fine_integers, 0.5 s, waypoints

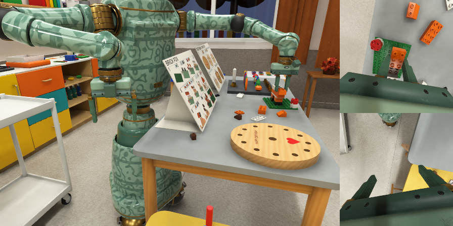R 334 -388 852, -1 0 -100, 68 74 0, 110. L 613 365 831, 0 0 -100, -86 -51 0, 30. Base. Camera 896 -775 1110, -61 71 -35, 76 65 -1
33393,-38775,85156,-11392,-29192,-4,11000,61315,36533,83064,27287,-15559,-28,3031,0,0,0

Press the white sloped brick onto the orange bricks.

33409,-38768,85147,-11391,-29190,-2,11000,61324,36479,83473,27282,-15564,-39,4531,-8,17,2
